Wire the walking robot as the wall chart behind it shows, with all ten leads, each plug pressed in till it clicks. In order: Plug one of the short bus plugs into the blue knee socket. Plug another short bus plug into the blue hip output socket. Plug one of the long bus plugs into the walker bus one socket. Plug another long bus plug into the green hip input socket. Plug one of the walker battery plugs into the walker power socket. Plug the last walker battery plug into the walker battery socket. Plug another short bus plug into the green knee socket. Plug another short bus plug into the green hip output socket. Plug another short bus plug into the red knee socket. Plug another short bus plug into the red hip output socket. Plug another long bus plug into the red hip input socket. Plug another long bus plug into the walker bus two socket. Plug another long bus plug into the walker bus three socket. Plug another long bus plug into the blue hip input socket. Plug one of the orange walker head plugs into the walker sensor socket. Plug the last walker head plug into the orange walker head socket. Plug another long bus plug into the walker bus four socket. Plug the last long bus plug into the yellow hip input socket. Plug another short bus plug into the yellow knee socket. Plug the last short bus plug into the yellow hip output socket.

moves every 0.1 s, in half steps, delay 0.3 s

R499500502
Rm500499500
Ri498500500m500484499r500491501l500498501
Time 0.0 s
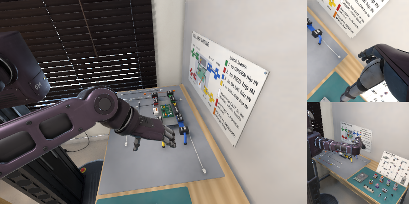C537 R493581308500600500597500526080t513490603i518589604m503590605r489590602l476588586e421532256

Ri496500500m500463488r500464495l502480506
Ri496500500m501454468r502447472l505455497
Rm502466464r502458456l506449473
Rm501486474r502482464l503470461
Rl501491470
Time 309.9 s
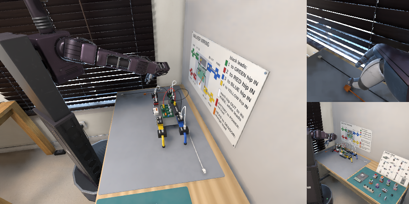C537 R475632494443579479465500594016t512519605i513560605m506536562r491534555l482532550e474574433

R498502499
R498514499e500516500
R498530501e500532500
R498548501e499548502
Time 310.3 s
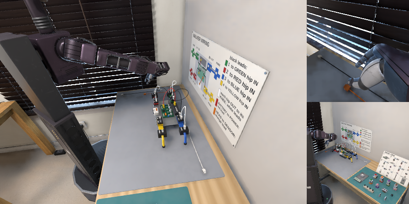C537 R475632493444580479465500594016t512519605i513560605m506536562r491534555l482532550e474574432

R498556501e496552507
R498552499e495550505
R498544499e499544502
R498538499e502542499
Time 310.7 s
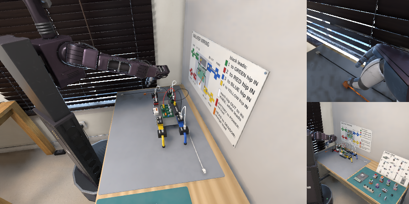C537 R475640493444580479465500594016t512519605i513560605m506536562r491534555l482532550e474579433

R498536501e503540497
R498528501e506536492
hold
hold
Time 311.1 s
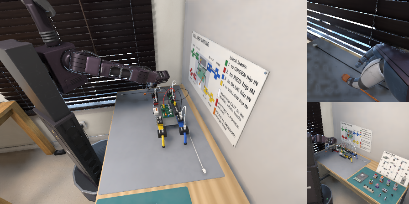C537 R475649493444580479465500594016t512519605i513560605m506536562r491534555l482532550e473589434

hold
hold
hold
R496502499
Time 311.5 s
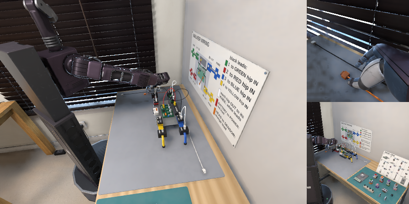C537 R475652493444580479465500594016t512519605i513560605m506536562r491534555l482532550e474593432

R493506498499502502500
R491512496499504504500
R488518493498508507500
R483522492498508509500
R481522493498506507500
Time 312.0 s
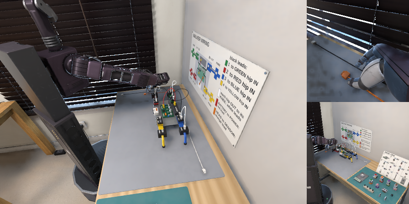C537 R475653493443579479466500594016t512519605i513560605m506536562r491534555l482532550e474594432

R482518494
R484512496
R489508497
hold
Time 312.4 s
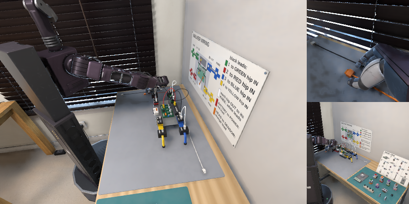C537 R472657492438576480470500595016t512519605i513560605m506536562r491534555l482532550e473597431

hold
Rt500505500i500495500
hold
Rt500505500i500495500
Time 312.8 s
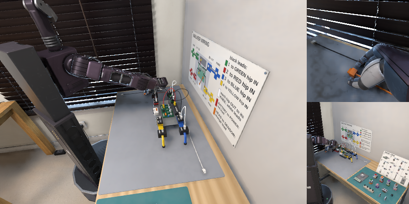C537 R471658492438576480470500595016t513519605i513560605m506536562r491534555l482532550e473597430

Rt499506500i500494500
Rt499506500i500494500
Rt499506500i501493500
Rt499507499i501492499
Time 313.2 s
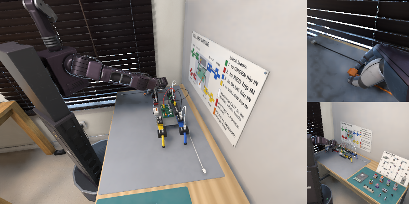C537 R470658492438576481470500595010t514523605i513556606m506536562r491534555l482532550e473598430

Rt500505498i501493498
Rt500513496i502486495m500500498r500500499l501501499
Rt501520492i503479491m500500497r500500498l501500498
Rt502522491i504477490l501500498
